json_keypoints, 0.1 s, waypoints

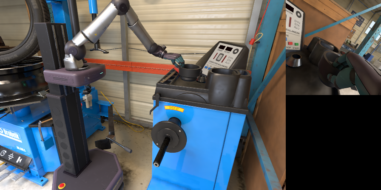R 599 370 1051, 50 9 -86, 86 -21 47, 2, tips 19 40 123, 22 61 126, 6 53 125, -12 59 121, -26 71 109. Camera 786 -745 1304, -36 85 -38, 92 38 0
{"arm": {"points": [539.6, 359.3, 1154.9, 589.7, 372.5, 1046.1, 608.9, 367.9, 1056.7], "thumb": [18.5, 39.6, 123.4], "index": [22.5, 60.7, 125.5], "middle": [5.5, 53.2, 125.1], "ring": [-12.1, 58.5, 121.3], "little": [-25.8, 71.0, 109.0]}}

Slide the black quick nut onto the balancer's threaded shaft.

{"arm": {"points": [560.1, 332.3, 1197.8, 590.5, 346.5, 1082.2, 608.4, 339.6, 1087.8], "thumb": [18.5, 76.6, 101.4], "index": [19.4, 35.9, 114.2], "middle": [4.7, 41.4, 118.7], "ring": [-12.1, 53.5, 119.3], "little": [-26.8, 69.0, 109.0]}}
